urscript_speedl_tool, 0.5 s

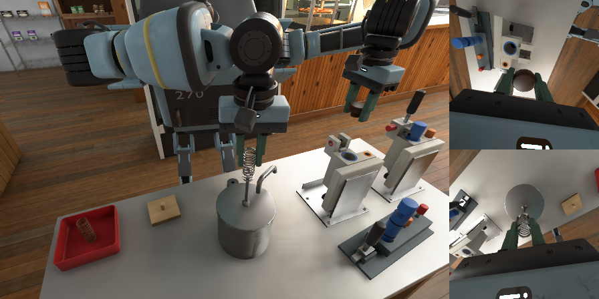R 48 282 348, 1 100 0, -100 1 0, 24. L 324 269 516, 0 100 0, -33 0 94, 40. Base. Camera 538, 0 60 80, 100 0 0

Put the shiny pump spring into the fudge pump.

speedl(in_tool([0.001, 0.001, 0.119, 0.00, 0.00, 0.00]), a=5) # right
rq_move(221) # right
speedl(in_tool([0.000, 0.000, 0.000, 0.00, 0.00, 0.00]), a=5) # left
rq_move(185) # left
set_base([0.000, 0.000, 0.000])
